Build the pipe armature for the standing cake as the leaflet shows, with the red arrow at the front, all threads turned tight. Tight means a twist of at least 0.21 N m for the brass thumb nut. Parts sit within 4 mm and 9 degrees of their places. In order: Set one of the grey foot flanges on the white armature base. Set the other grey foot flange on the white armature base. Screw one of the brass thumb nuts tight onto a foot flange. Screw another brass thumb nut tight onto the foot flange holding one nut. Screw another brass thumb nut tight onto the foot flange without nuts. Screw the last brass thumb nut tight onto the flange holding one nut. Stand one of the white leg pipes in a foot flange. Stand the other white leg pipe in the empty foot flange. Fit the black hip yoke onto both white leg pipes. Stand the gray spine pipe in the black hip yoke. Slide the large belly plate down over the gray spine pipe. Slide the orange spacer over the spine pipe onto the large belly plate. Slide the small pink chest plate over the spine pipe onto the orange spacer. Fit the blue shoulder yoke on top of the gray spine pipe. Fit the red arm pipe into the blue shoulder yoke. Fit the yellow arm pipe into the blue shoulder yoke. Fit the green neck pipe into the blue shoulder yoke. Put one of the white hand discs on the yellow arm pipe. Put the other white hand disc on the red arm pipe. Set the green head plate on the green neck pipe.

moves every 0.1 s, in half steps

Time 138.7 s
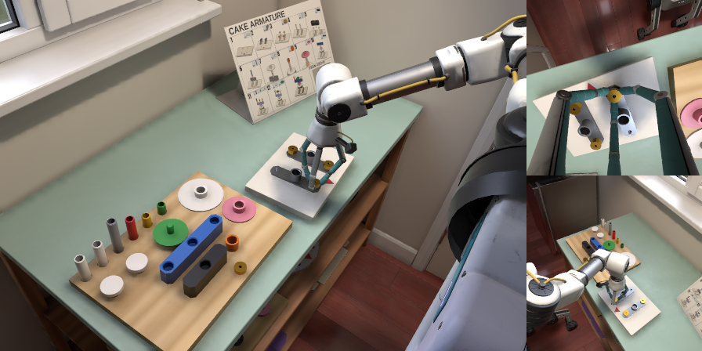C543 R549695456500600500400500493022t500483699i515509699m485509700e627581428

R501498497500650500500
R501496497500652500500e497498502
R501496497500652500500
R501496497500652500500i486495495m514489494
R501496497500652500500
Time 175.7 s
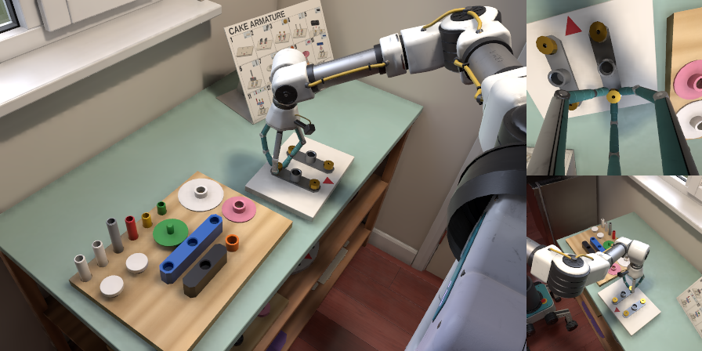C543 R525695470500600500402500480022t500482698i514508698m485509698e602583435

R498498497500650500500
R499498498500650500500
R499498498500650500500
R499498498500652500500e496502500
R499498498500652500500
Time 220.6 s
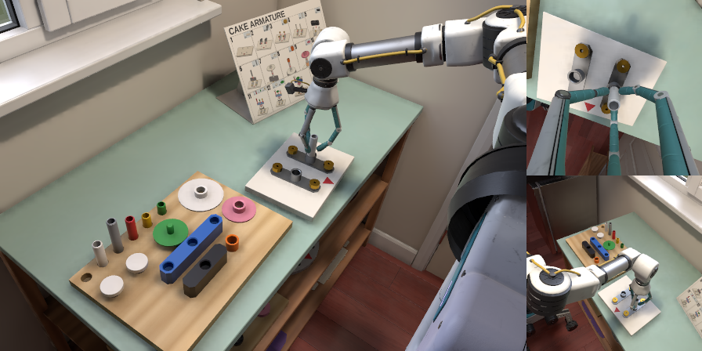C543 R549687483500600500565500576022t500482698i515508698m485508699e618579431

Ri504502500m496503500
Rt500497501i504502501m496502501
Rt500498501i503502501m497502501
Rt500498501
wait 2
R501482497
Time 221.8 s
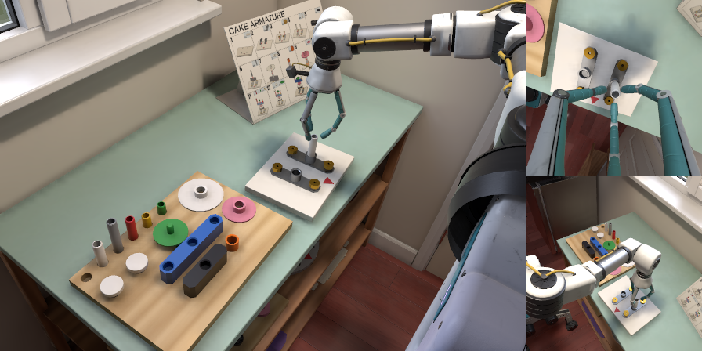C543 R548675482500600500565500576033t500477700i520511699m480512700e622577430

R427398442
R407412428
R395424419e452482520
R389434415e438484521
R386442410500498500500
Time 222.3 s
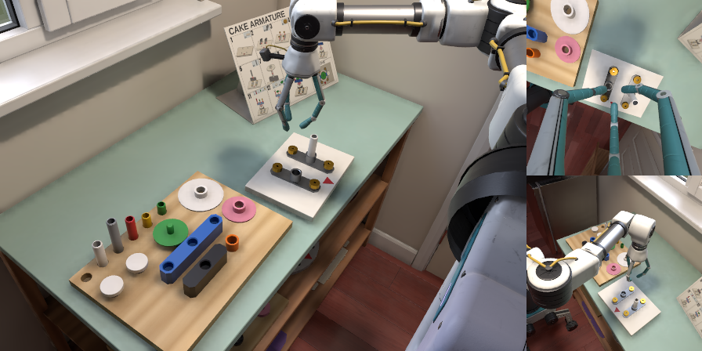C543 R529657468500600500565500576033t500477700i520511699m480512700e616574432

R383450409
R382456407
R380462407
R380466407e404488517
R379470405500498500500e398484513
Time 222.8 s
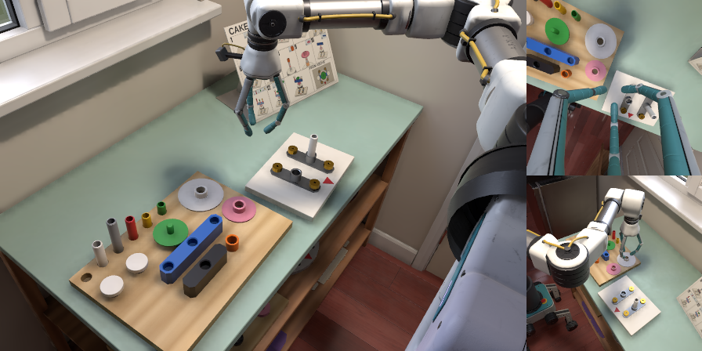C543 R506649451500600500564500577033t500477700i520511699m480512700e599572436

R379474405
R379478405
R379484405
R379486405498498501500
R378492403
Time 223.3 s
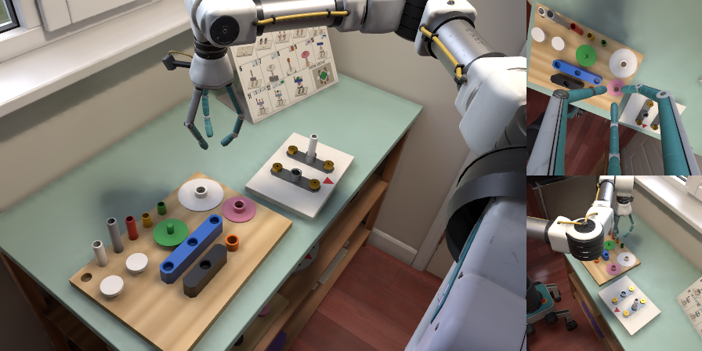C543 R483646433500600500563500577033t500477700i520511699m480512700e577570437

R378496403e379496480
R378502403
R378508403
R378516403
R379522405501498502500e373512452
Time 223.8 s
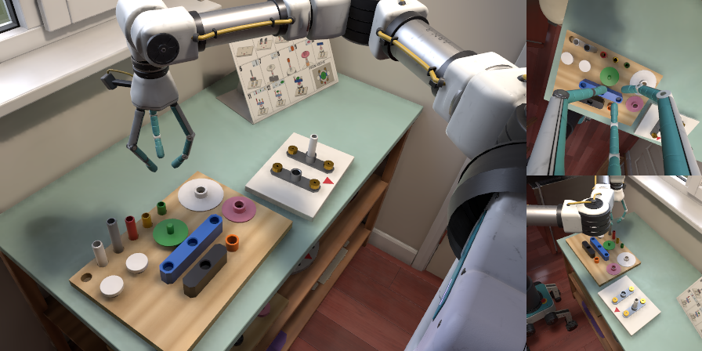C543 R460648415500600499563500578033t500477700i520511699m480512700e552570431

R380532407
R383542409
R390554413
R397568418
R413584429501498502500e409546431
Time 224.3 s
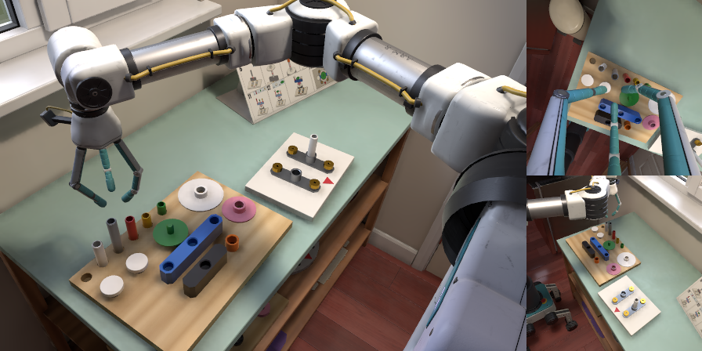C543 R438658398500600500562500578033t500477700i520511699m480512700e529575419

R428590444
R450588459
R468582472
R481566483
R490552490
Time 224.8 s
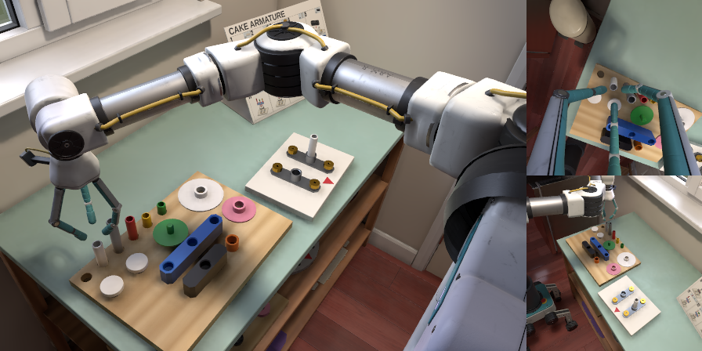C543 R429673392500600500562500579033t500477700i520511699m480512700e519584409

R496536493
R499524494
R500514496500500500500
hold
R501502497
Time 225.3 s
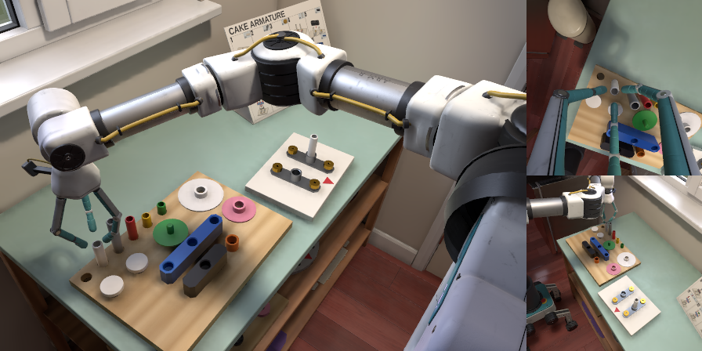C543 R429678391500600500562500579033t500477700i520511699m480512700e518587408

hold
hold
R502512499
R502526499
R502550499
R501564497e494532485
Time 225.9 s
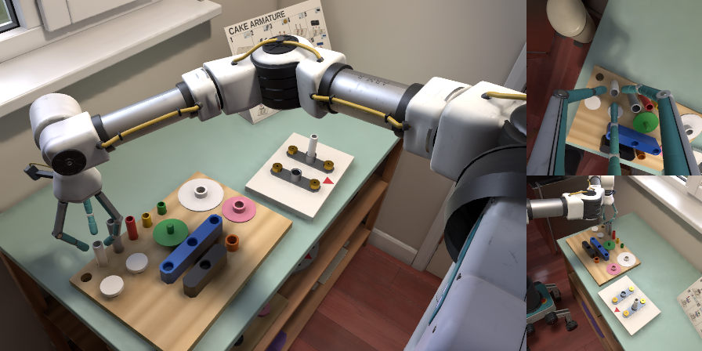C543 R429682391500600499562500579033t500477700i520511699m480512700e518589407

R501566497
R501558497
R501542497
R501530497
R501516497
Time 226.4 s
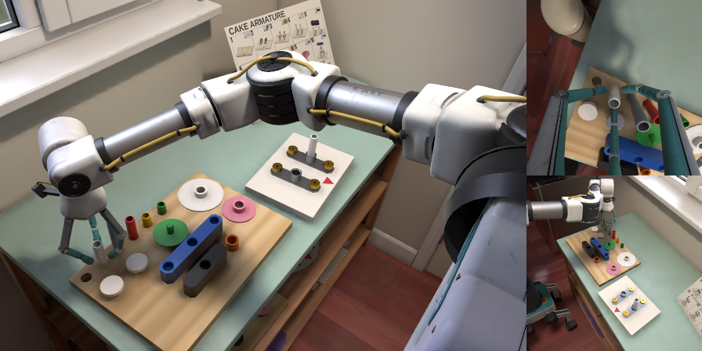C543 R429693391500600499562500579033t500477700i520511699m480512700e517594405

hold
R501502497
Rt500503500i498499500m503498500
Rt500508500i493496500m507496500
Rt500502500i498499500m502499500
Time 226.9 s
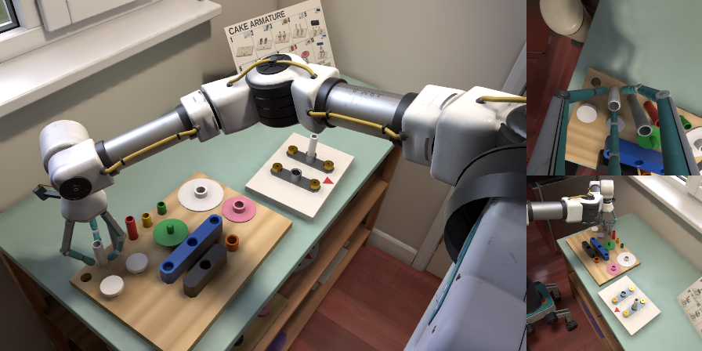C543 R429694392500600500562500579026t500481700i517510699m483510700e517595405

Rt500506498i492496498m508496497
Rt500505500i497499500m504498500
Rt500503501i497499501
Rt500500499i498498499m502498499
Rt500504497i492495496m508495496
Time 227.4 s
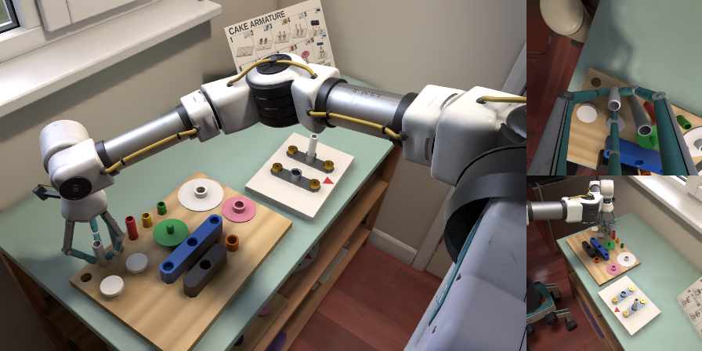C543 R429694391500600500562500579018t500484700i513508700m487508700e517595405

Rt500509496i487493494m512492494
Ri488494496m511494496
hold
hold
R501484497
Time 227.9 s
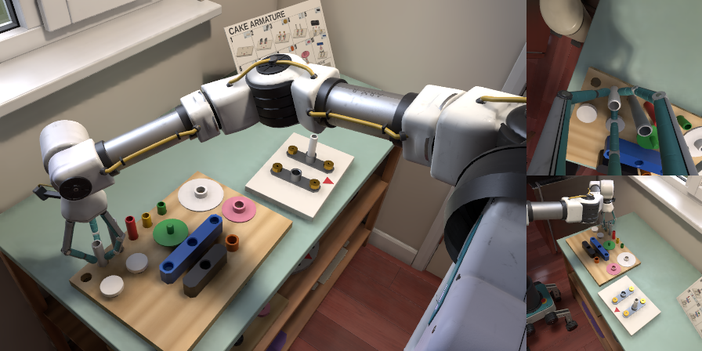C543 R429694392500600500562500579016t500485698i513507698m488507698e517595405

R501466497
R501438497
R501412497e505454518
R501384497e504438520
R501366497e507428521
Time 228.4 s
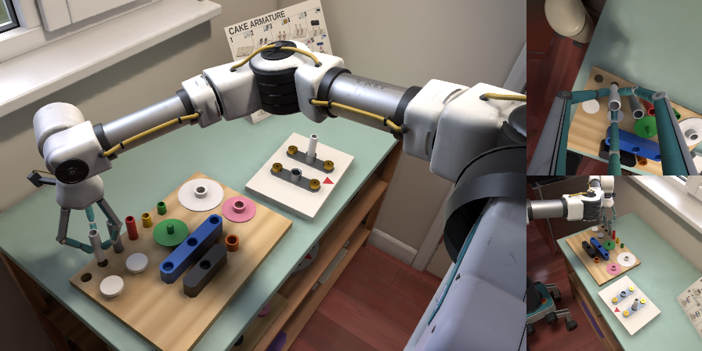C543 R429683391500600500562500579016t500485698i512507698m488507698e518589407

R503354498e506424519
R510358501e511428519
R532374517e533436534
R558398534e555448550
R589426553e586462569
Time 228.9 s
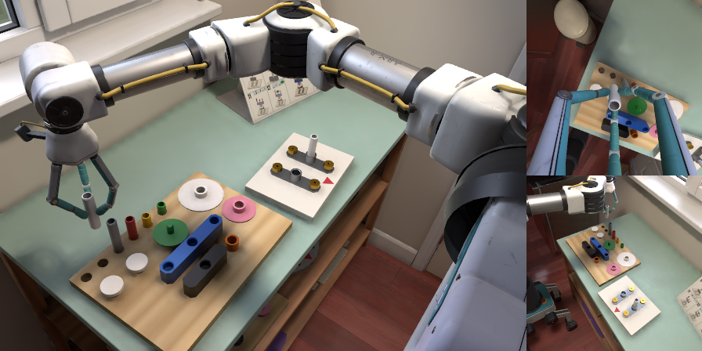C543 R432658394500600500562500579016t500485698i512507698m488507698e522576414

R611450569e601474574
R622470576499502498500e617484575
R629484579
R631494579
R632502578
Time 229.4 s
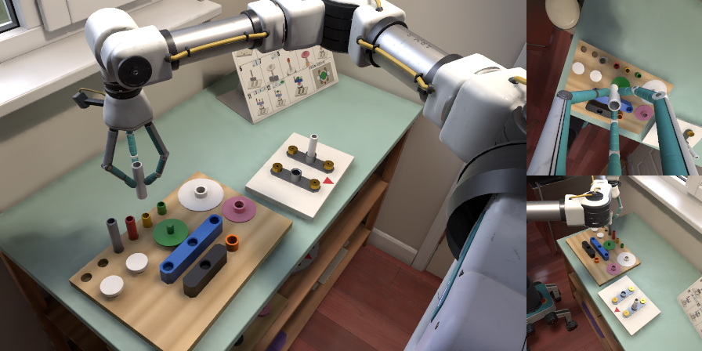C543 R454651409500600500562501578016t500485698i512507698m488507698e545572428

R631508580
R631512580502502499500e631504539
R631516580e637504532
R631518579e634504524
R629520580500502500500t500507498m511493495e632508516
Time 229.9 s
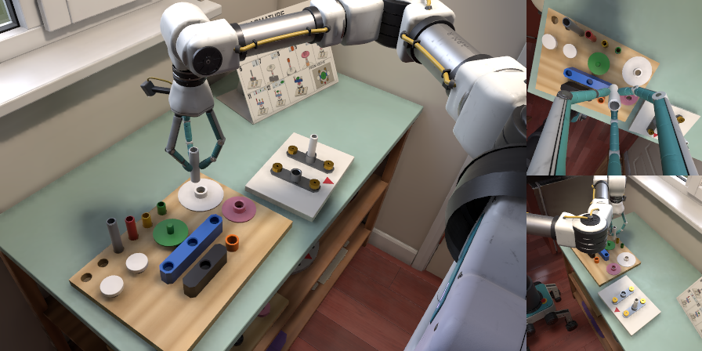C543 R479654425500600500563500578016t500485698i512507698m488507698e571573436

R628524578e630512508
R628526578499502498500e629508502
R628528578
R628532578
R628536578
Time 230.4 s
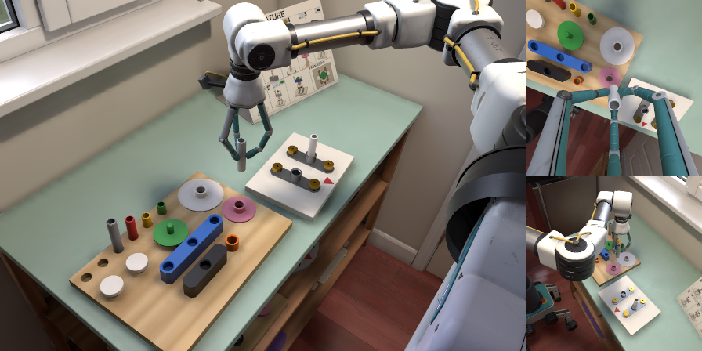C543 R501659439500600500564500577016t500485698i513507698m488507698e595575437

R627540576502502499500
R627544576
R618544572
R607546564
R589544553e560498480
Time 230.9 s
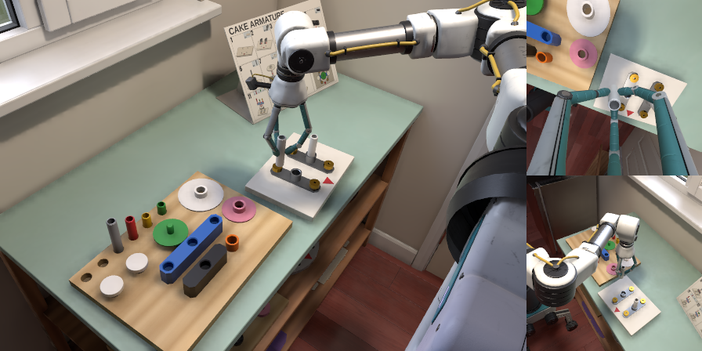C543 R527668456500600500565500576016t500485698i513507698m488507698e614577433

R572542543500502500500e544498485
R551536531
R537532521
R522524511
R515518506
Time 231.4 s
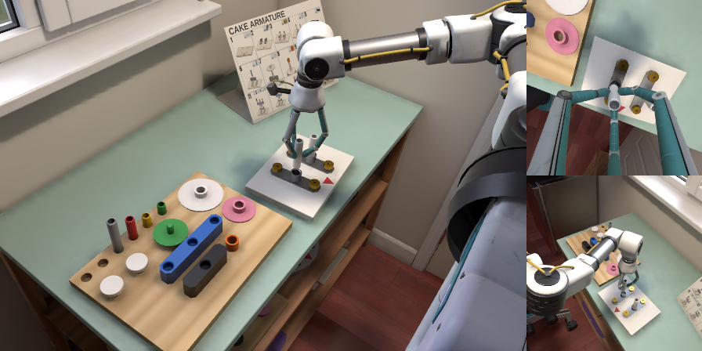C543 R537676463500600500565500576016t500485698i513507698m488507698e620577431

R507512501
hold
hold
hold
hold
R498506497504500503500i488494495m510493496
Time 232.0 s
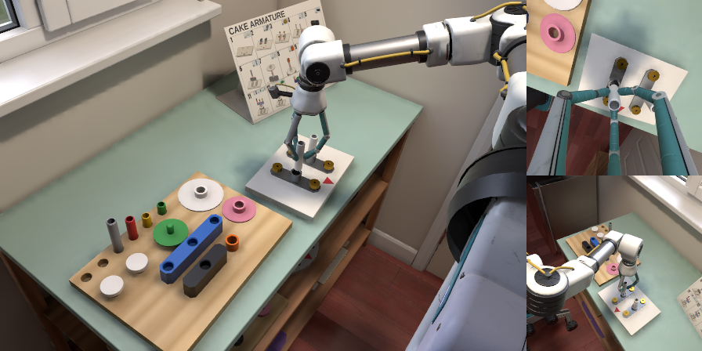C543 R538678463500600500565500576016t500485698i513507698m488507698e620578431

R496514497505500504500
R499518498
R499516498504500503500
R501514497
R501514497
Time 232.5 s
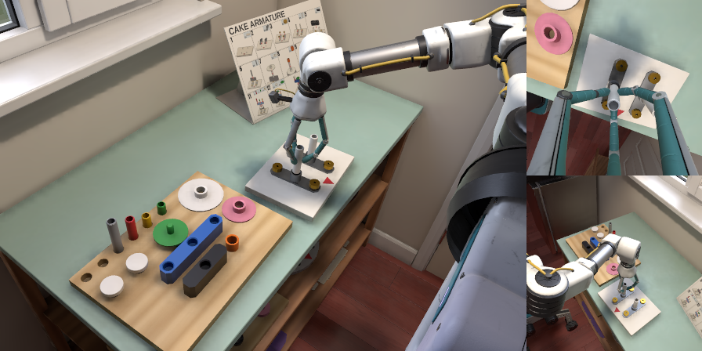C543 R537681463498600502565500576016t500485698i512507698m488506698e620578431

R501516497
R501520497
R501524497
R500526496
R500520496
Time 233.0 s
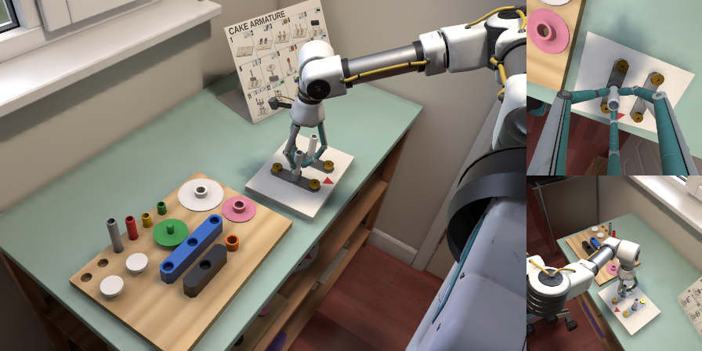C543 R537686463498600502565500576016t500485698i512507698m488506698e619579431

hold
hold
hold
Rt500506499i491496497m508496497
Rt500502499i497499499m503499499
Rt500499500i501500500m499500500
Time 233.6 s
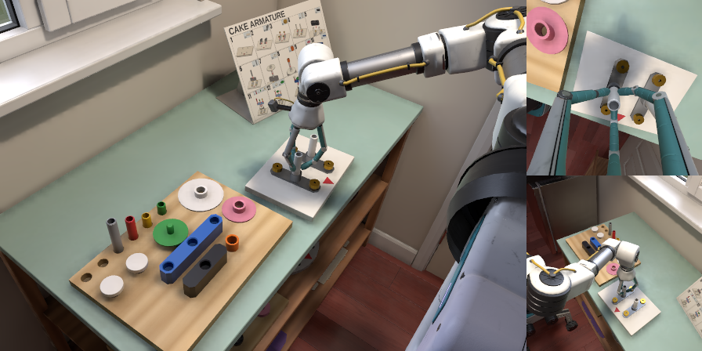C543 R537687463498600502565500576016t500484698i512507698m488507698e619580431

Ri501500500m499500500
Rt500498500i501501500m499500500
Rt500497500i502501500m498501500
Rt500496500i503502500m497502500
Ri504502500m496503500
